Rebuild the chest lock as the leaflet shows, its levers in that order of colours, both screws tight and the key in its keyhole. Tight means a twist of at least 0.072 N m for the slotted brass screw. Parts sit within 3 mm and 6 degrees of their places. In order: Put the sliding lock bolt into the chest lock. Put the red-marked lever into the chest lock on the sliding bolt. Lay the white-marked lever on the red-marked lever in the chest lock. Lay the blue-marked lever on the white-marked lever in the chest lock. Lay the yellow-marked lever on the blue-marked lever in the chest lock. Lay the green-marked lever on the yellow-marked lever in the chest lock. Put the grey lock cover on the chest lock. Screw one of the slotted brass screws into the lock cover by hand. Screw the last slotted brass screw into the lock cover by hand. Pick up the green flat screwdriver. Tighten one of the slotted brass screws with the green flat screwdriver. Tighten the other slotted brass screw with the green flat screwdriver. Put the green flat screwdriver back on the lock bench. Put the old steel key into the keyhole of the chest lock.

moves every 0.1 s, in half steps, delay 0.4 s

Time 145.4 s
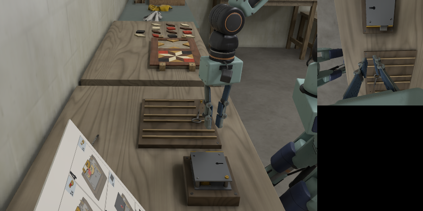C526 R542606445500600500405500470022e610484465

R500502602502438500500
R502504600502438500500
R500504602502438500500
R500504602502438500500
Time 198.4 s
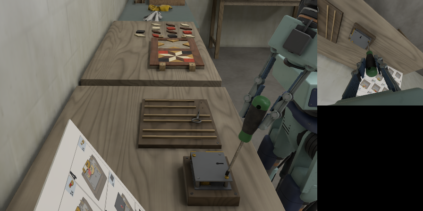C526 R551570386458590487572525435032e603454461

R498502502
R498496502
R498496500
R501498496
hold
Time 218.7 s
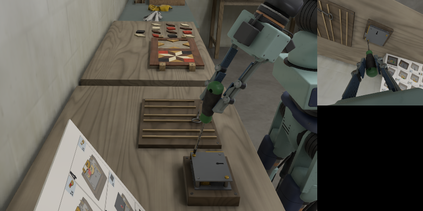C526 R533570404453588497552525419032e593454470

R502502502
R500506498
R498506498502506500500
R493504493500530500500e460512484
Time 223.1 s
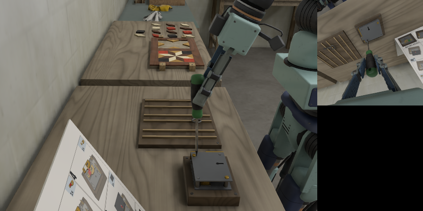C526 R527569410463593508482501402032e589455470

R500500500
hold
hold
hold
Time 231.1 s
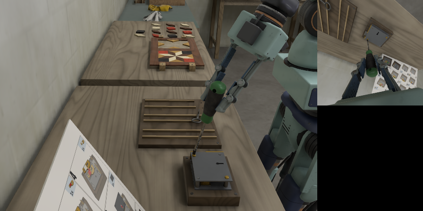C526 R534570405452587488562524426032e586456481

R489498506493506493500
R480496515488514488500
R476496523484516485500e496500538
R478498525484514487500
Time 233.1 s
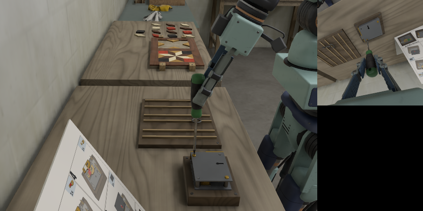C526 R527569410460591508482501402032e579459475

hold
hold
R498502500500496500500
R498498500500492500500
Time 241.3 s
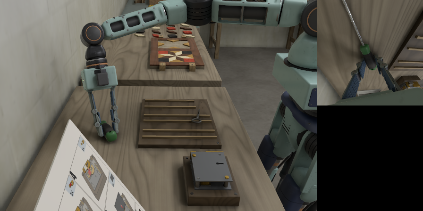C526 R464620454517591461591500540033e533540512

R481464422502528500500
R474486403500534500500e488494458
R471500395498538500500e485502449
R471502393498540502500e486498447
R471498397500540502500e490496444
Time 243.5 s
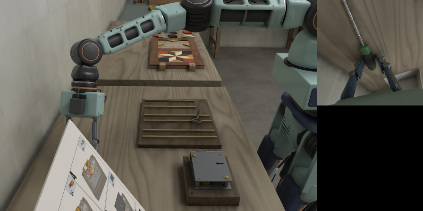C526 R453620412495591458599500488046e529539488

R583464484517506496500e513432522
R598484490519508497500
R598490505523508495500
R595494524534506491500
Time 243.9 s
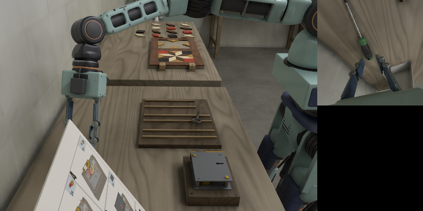C526 R456605411494591460599501487043e530530491

R589496544544506488500
R581500565550506487500e514454458
R577500580553506486500e512466457
R574502586555508486500e508478457
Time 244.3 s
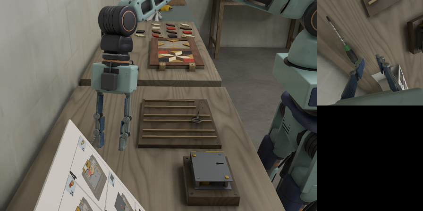C526 R477601411495597476598501481043e533513495

R574500586555508484500
R574500584555506484500
R574500586555506484500
R576500586553506482500e496514461
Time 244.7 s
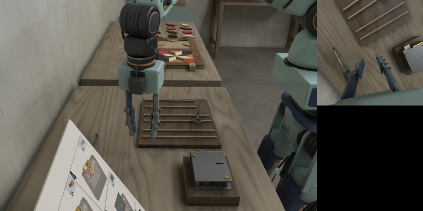C526 R495601426503599513597500476043e537502487

R574500584553508482500e491526466
R576502584554508480500e489532466
R571500577551506481500e491528462
R544498547532504489500e496516471
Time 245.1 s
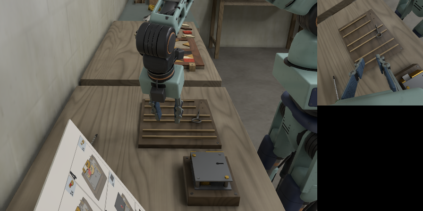C526 R511601445514585550596501471043e539499478

R516500515e498508486
hold
R500502498500500498500
hold
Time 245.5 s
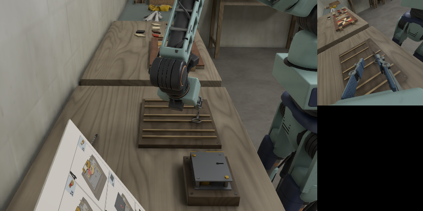C526 R527601462526559576594501467043e537504472

R500500500
B497498500
B490491500
B483484500
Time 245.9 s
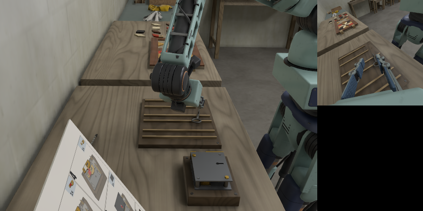C526 R527601463527557577594500467043e537504470

B481482500
B485487500
hold
hold
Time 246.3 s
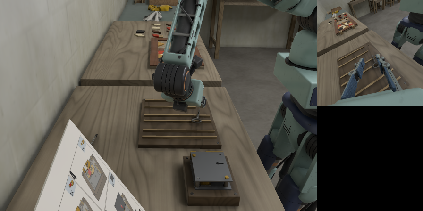C526 R530601465528557577594500466043e539505471

hold
hold
hold
hold
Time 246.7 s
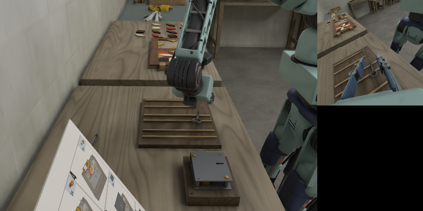C526 R535601470527558577594500467043e545504477

R498532502500490500479
R495560503500482500500
R497562504500486500500
R498548502500494500500
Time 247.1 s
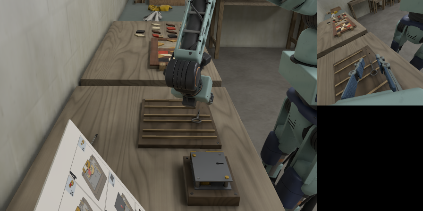C526 R535601470527557577594500467043e544504477

R500532502
R500520500
hold
hold
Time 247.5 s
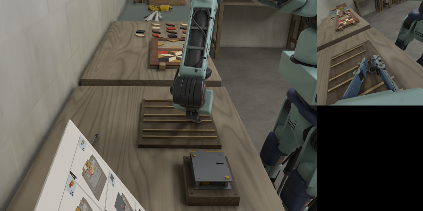C526 R534612470520557579597500475022e543510474

R500500500500500500478
hold
hold
hold
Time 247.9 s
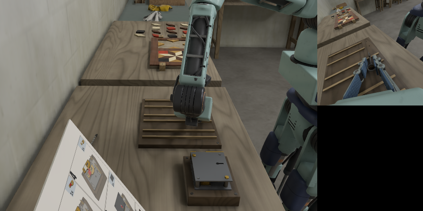C526 R534616470520557580597500475022e542513472

hold
hold
hold
hold
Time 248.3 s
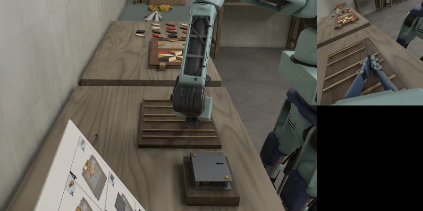C526 R534616470520557580597500475008e542513472

hold
hold
R498500498
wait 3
R500484500e501492510
R500466498498502502500
R502448484485510506500
R507438467471520508500
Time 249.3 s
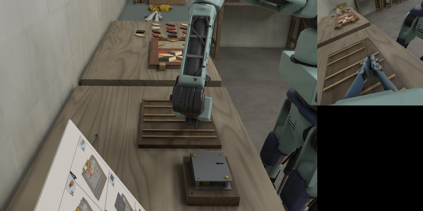C526 R534616470520557580597500475008e542513472

R511444443459532514500
R513458427455542520500e527438561
R513464415454546523500e532440559
R512466417456546526500e538438554
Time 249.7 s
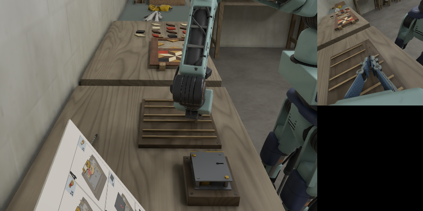C526 R534609469521561576596501473008e543507476

R513472415457546532500e548434548
R513480415458546536500e555434538
R512486417462546539500
R510490417466546541500
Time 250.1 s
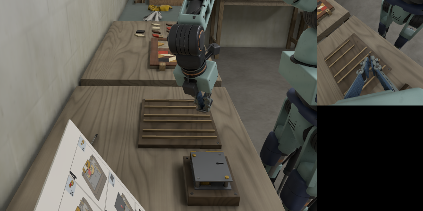C526 R537599454527585545585501447008e550492488

R510494419471544544500
R510496421475542547500
R511496427479540545500
R509494437484534540500e570466411
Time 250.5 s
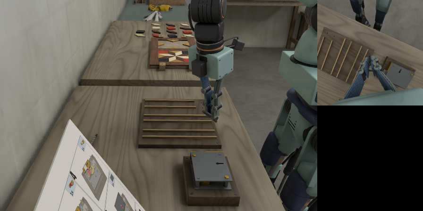C526 R540594436511599510561501421008e562477496

R509494443488532539500e553484413
R509496443492534539500e536502410
R509498443494534542500e516520407
R504510456495526532500e497528423
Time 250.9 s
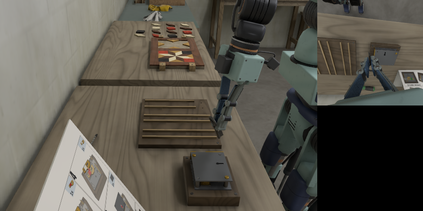C526 R542594419478597494532501405008e579463482

R502524474495514518500
R499522490
R500510498
hold
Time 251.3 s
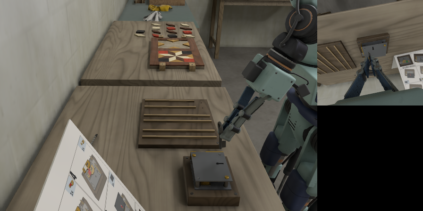C526 R543593407449586497507501400008e587463462

R500500500
hold
R498506500500500498500
R496516499501502496500
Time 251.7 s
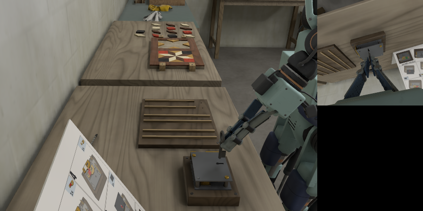C526 R544597403442581499501500400008e585468455

R494518499501502496500
R496514499
R500510500
R502508500
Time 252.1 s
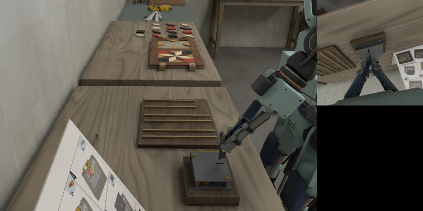C526 R543598403443582499501500400008e585468454

R502506500
hold
hold
R500500500
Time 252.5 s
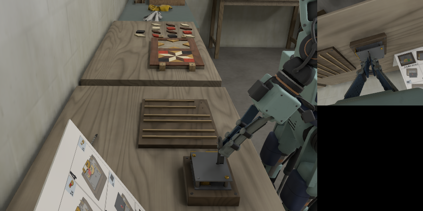C526 R543601403444583500500500400008e583470453

R500496502
R498494502502500498500
R498494502504500499500
R496498499504500501500
R498504500
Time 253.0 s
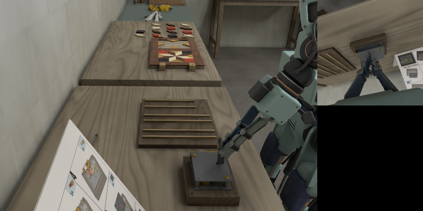C526 R543601403444583500500500400008e582470453

R500506500
R500506500
R500504500
hold
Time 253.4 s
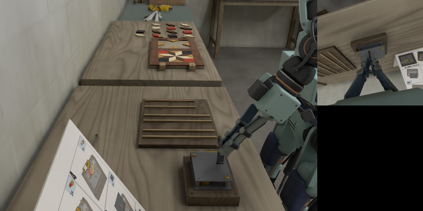C526 R542600403444583502501502400008e582470453

hold
R500500500
R500496500
R500494500
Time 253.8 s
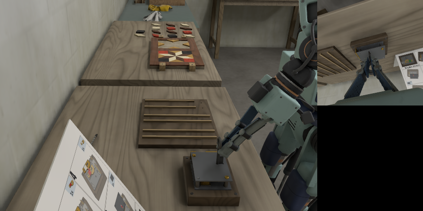C526 R542601403444583502501502400008e582471452

R500494500498500500500
R500498500
R500504500
R500506500
R500506500
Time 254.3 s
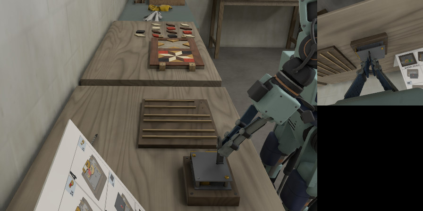C526 R542600403444583502501502400008e582470453

R500504500
hold
hold
R500500500
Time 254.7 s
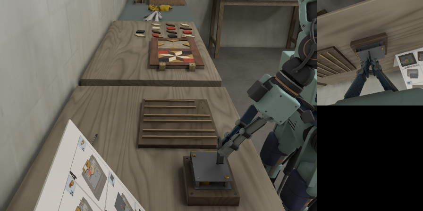C526 R542601403444583501501502400008e582470453

R500496500
R498494500
R498494500
R498498500
R500504500
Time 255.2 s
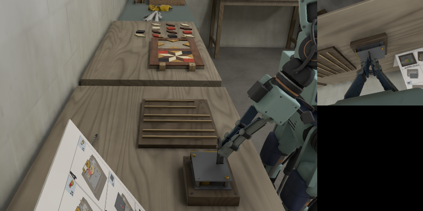C526 R542601403444583501501502400008e582470453

R500506500
R500506500
hold
hold
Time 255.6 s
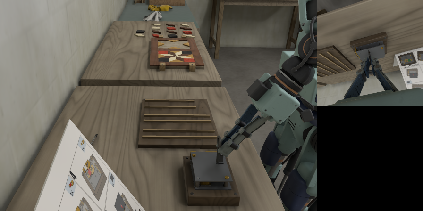C526 R542600403444583501501502400008e583470453

R500498500
R500496500
R502494500
R504494501
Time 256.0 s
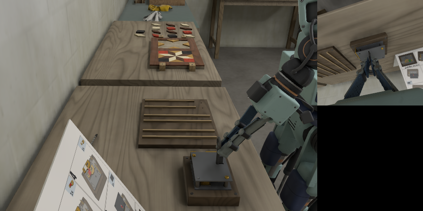C526 R542601403444583501501502400008e582470453

R504500501
R502504500
R500506500
R500506500
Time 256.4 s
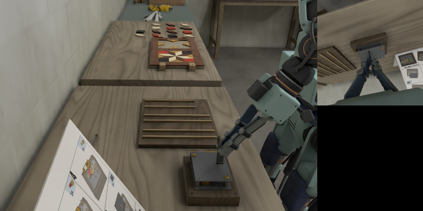C526 R542600403444583501501502400008e583470453

R500504500
hold
hold
R500486498
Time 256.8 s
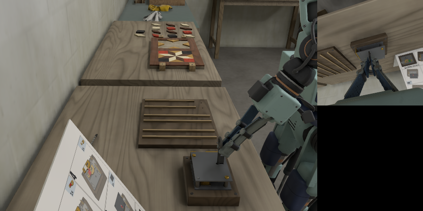C526 R543601403444583501501502400008e583470453

R498474498
R498478500
hold
hold
hold
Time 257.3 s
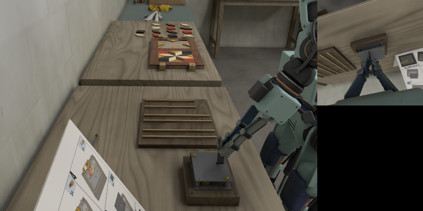C526 R543600403444583501501502400008e583470453

R502506500500500498500
R502514500499500496500
R500514500
R500512500
